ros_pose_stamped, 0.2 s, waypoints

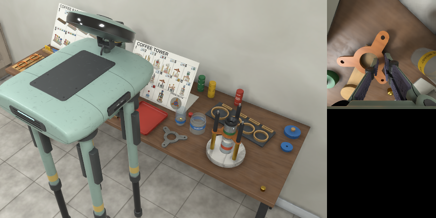R 738 453 44, 0 -1 -100, 57 -82 0, 15. Base. Camera -649 -772 1253, 63 40 -66, 55 -84 2
pose: {position: {x: 0.7378, y: 0.4527, z: 0.0436}, orientation: {x: 0.955, y: 0.297, z: -0.002, w: 0.003}}
gripper: {position: 0.0148}
base: {forward: 0.0000, left: 0.0000, turn_left: 0.000}

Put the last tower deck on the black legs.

pose: {position: {x: 0.7377, y: 0.4527, z: 0.0610}, orientation: {x: 0.955, y: 0.297, z: -0.001, w: 0.002}}
gripper: {position: 0.0092}
